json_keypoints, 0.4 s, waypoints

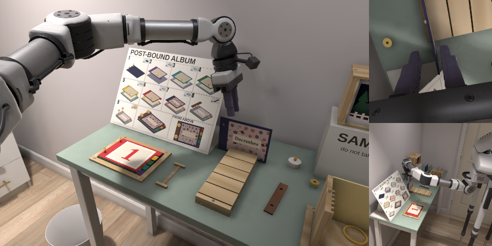R 793 -249 156, -6 -26 -96, -98 18 1, 26. Base. Camera 131 -333 468, 83 29 -48, 34 -94 1
{"arm": {"points": [799.9, -217.7, 271.4, 816.0, -252.8, 155.5, 770.3, -244.6, 155.9]}, "base": [0.0, 0.0, 0.000]}

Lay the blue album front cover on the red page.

{"arm": {"points": [798.4, -230.7, 229.5, 814.4, -265.8, 113.5, 768.7, -257.7, 114.0]}, "base": [0.0, -0.1, 0.000]}
